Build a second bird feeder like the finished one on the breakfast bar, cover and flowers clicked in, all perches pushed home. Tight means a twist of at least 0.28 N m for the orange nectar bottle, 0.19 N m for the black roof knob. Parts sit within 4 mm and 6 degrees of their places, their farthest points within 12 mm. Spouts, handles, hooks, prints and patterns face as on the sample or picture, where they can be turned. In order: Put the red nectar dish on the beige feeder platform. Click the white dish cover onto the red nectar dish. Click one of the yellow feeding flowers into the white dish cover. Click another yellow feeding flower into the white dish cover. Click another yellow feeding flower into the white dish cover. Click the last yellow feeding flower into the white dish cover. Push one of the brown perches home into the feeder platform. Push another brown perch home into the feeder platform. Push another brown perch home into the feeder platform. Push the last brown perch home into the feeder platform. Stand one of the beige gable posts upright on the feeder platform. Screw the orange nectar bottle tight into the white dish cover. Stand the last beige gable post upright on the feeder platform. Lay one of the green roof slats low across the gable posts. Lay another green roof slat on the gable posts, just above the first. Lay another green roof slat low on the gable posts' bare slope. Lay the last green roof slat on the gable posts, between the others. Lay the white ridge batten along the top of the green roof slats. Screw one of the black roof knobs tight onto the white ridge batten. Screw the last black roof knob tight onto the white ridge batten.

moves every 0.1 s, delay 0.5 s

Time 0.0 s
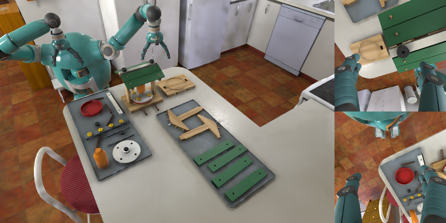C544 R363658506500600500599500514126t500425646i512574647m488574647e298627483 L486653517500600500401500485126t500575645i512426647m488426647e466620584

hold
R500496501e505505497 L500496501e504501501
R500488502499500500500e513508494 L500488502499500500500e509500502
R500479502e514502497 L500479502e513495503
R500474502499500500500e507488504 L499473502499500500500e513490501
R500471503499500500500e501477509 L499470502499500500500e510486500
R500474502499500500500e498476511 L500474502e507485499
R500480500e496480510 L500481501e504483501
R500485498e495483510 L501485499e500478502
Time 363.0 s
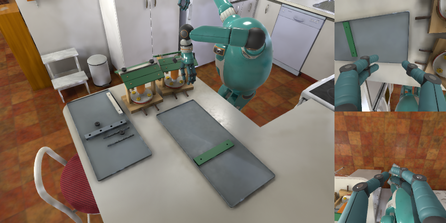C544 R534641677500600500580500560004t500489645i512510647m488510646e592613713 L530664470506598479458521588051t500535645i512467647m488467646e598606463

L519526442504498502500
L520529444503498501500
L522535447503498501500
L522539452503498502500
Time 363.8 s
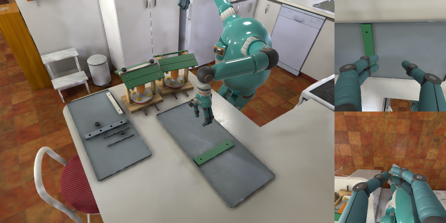C544 R534641678500600500580500560004t500489645i512510647m488510646e592613713 L545684418503600492452508587051t500535645i512467647m488467646e612622452

L502509496500499501500
hold
L500500500500500500500
hold
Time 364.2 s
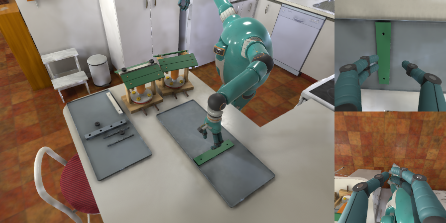C544 R534641678500600500580500560004t500489645i512510647m488510646e592613713 L554701399501600498449502586051t500535645i512467647m488467646e607629451

L500501500
L502505500
L503511500500499499500
L504517500
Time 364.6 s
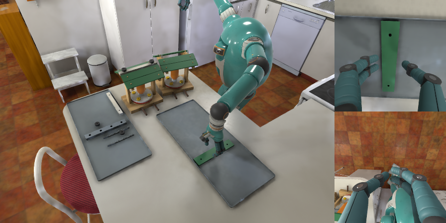C544 R534641678500600500580500560004t500489645i512510647m488510646e592613713 L556707396500600499449501586051t500535645i512467647m488467646e605632450

L503520500500499500500
L502516500
L501509500
hold
L500503500
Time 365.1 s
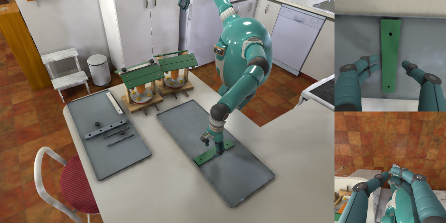C544 R534641678500600500580500560004t500489645i512510647m488510646e592613713 L556709396501600499448502586051t500535645i512467647m488467646e605632450

hold
L500503500500500499500
hold
hold
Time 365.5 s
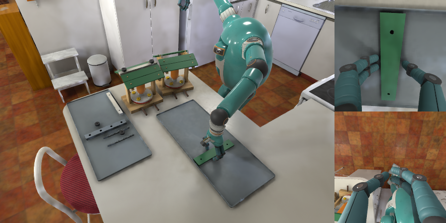C544 R534641678500600500580500560004t500489645i512510647m488510646e592613713 L557715396501600499448501585050t500534645i512467647m488467646e604634450

L500502499500500500500t500502501
L500502499501500500500
hold
hold
hold
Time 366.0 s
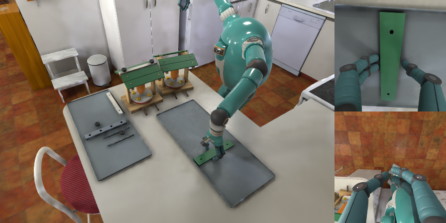C544 R534642678500600500580500560004t500489645i512510647m488510646e592613713 L557715396500600499447501585050t500534645i512467647m488467646e604635450

L500503501499500501500t500495500i500505500m500505500
L500504501
L500504500t500495500
Lt500495500i500505500m500504500
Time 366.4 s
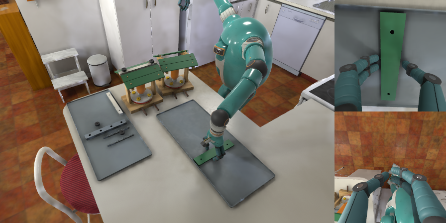C544 R534642678500600500580500560004t500489645i512510647m488510646e592613713 L557715396500600500447500585050t500534646i512467646m488467646e604635450

Lt500495500i500505500m500504500
Lt500495500m500504500
Lt500499500i500501500m500500501
Lt500495499i500502500m500502500
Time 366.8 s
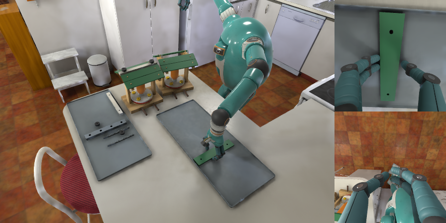C544 R534642678500600500580500560004t500489645i512510647m488510646e592613713 L557715397499600500447500585045t500532646i512470647m488469646e605634450

Lt500492498i500505499m500504499
Lt500491498
Lt500491498i500506499m500505499
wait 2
L500497500
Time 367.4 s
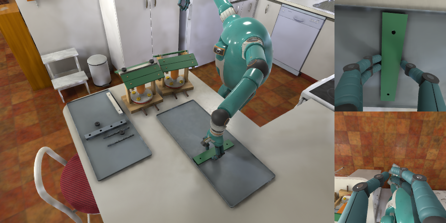C544 R534642678500600500580500560004t500489645i512510647m488510646e592613713 L557715397499600500447499585040t500530646i512473647m488472646e605635450

L499488503
L493473511499501500500
L488463522498502499500
L483459534497502499500
L479459542496502498500
L477462547496502498500
L477465551496502498500
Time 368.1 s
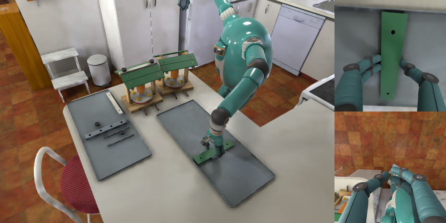C544 R534642677500600500580500560004t500489645i512510647m488510646e592613713 L557713397499600500447500585039t500529645i512473647m488472646e606633450

L478469556496502498500
L479472558496502498500
L481474559496502498500
L482476560497502498500
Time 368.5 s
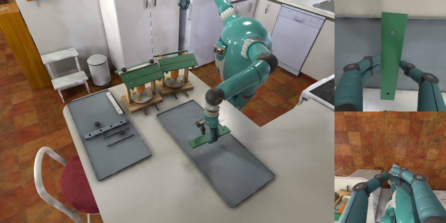C544 R534641678500600500580500560004t500489645i512510647m488510646e592613713 L550696410501600495450505586039t500529645i512473647m488472646e613626450

L484476561497503498500
L485476561496503498500e475482514
L485476561496502497500
L485475561497502497500
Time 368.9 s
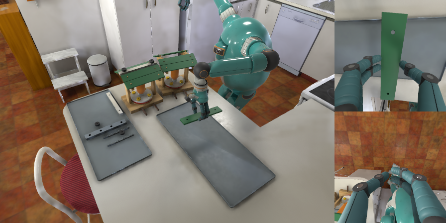C544 R534641678500600500580500560004t500489645i512510647m488510646e592613713 L541682433503599488453512587039t500529645i512473647m488472646e612622452

L484475560497502498500
L482473560496502498500e465479531
L481474559496502498500e462477538
L480475558496502497500e463479542
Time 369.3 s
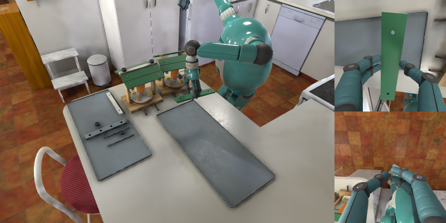C544 R534641677500600500580500560004t500489645i512510647m488510646e592613713 L534672458505598481457519588039t500529645i512473647m488472646e604617456

L478475559496502498500e464482547
L478479559496502498500t500493499i500507498m500506499e466484552
L478484560496503497500e470484559
L478488561496503498500e474485565
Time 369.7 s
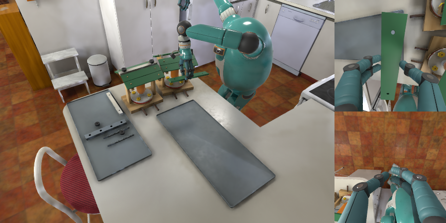C544 R534641677500600500580500560004t500489645i512510647m488510646e592613713 L527660484507597475460526588039t500529645i512473647m488472646e589608467

L480497561496502498500e476494565
L483506559496502498500e476505561
L487515549497502498500e481512547
L491521537498502499500e485513535
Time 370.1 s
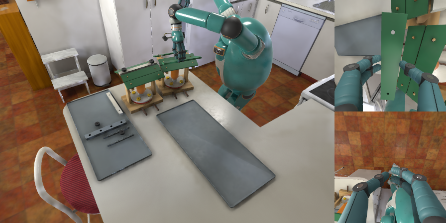C544 R534642678500600500580500560004t500489645i512510647m488510646e592613713 L518650509510594468464533587039t500529645i512473647m488473646e574600487

L495522520
L498515507
L500506501
hold
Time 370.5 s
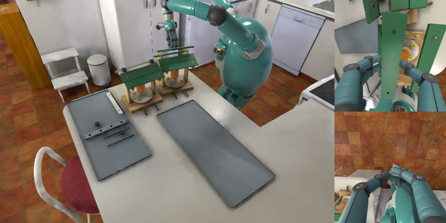C544 R534642678500600500580500560004t500489645i512510647m488510646e592613713 L510648535513592462468540586039t500529646i512474646m488473646e563597514

hold
hold
L500500499500499500500
L499500497501498499500
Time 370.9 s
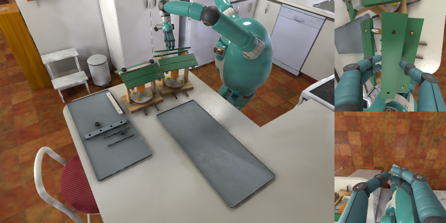C544 R534642678500600500580500560004t500489645i512510647m488510646e592613713 L507656546513591460470542586039t500529646i512474646m488473646e558602524

L499501496501498498500
L499503497501497498500
L500504497501497497500
L500504497502498496500
L500503499502498496500
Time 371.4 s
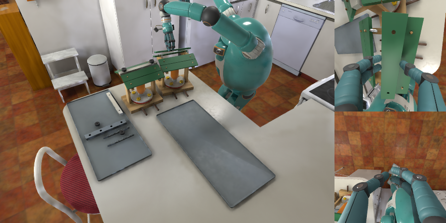C544 R534642678500600500580500560004t500489645i512510647m488510646e592613713 L507656546513591460469542586039t500529646i512474646m488473646e558602523

L500501500
L500501500
hold
hold
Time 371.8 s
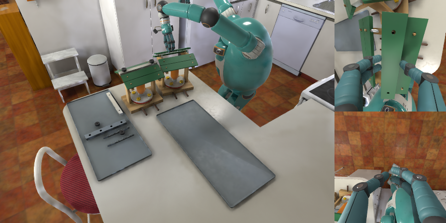C544 R534641678500600500580500560004t500489645i512510647m488510646e592613713 L507657544517591462467541585039t500529646i512474646m488473646e557604523

hold
L500500499499501501500
L501501499499501502500
L501501499499501503500
L501501499
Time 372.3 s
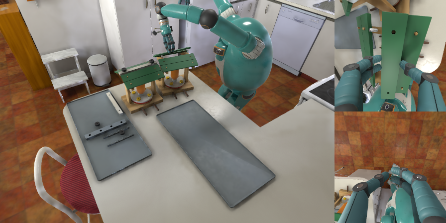C544 R534641678500600500580500560004t500489645i512510647m488510646e592613713 L507658544521591464467541585039t500529646i512474646m488473646e556605523

L501500500500501501500
L500500500
hold
hold
R498499494t500495500i500504500m500504500 Lt500494498i500504499m500504499
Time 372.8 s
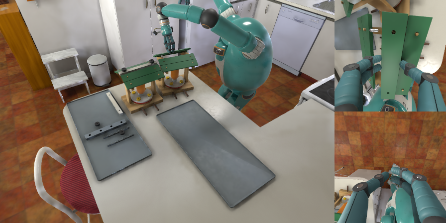C544 R534641678500600500580500560004t500489645i512510647m488510646e592613713 L507659544518591463467541585039t500529646i512474646m488473646e557604522

R495497486t500487500i500513500m500513500 L501501500t500498500i500501500m500501500
R489497472t500486500i500514500m500514500 L501501499500500501500t500501500i500499500m500499500
R483499459 L500501499t500502500i500498500m500498500
R480500450 Lt500503500i500497500m500496500
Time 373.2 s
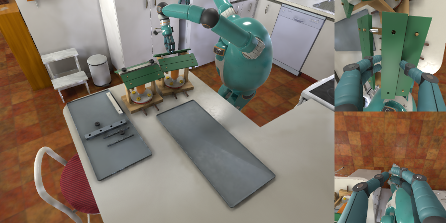C544 R534642678500600500580500560004t500489645i512510647m488510646e592613713 L507659543517591463467541585039t500529646i512474646m488473646e557604522

R479501448 Lt500504500i500496500m500496500
R480502450 Lt500504500
R482502454 L500499500t500504500m500498500
R487502467e484488477 L500494500
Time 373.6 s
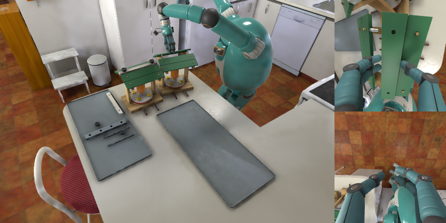C544 R531641669500600500580500560026t500477645i512521647m488521646e588610711 L507659543517591463467541585041t500531646i512473646m488472647e557604521

R493502481 L502487499501500501500t500501500i500499500m500499500
R497501493 L511479489505497503500t500499500i500498500
L520476475509494506500m500499500
L529476458513492508500
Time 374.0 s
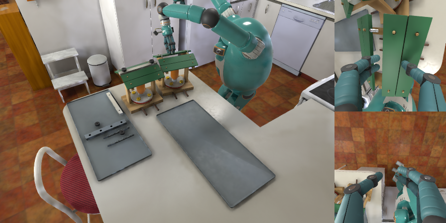C544 R522641647500600500580499560033t500475645i512524647m488524646e576601698 L507659543516591463467541585048t500534646i512469646m488469646e557603521

L537478447515490509500t500499500
L540480445516489509500e558494423
L537483449515490508500e558503434
L528489462512492505500
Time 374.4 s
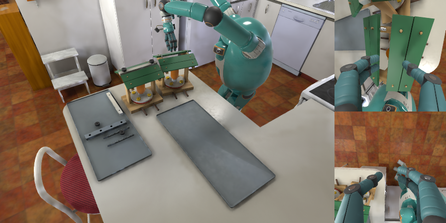C544 R519642640500600500580500560033t500475645i512524647m488524646e571598691 L510653540515593468463536586050t500535646i512468646m488468646e560600518

L516493477507495503500
L506499490503498501500
L501499497
hold
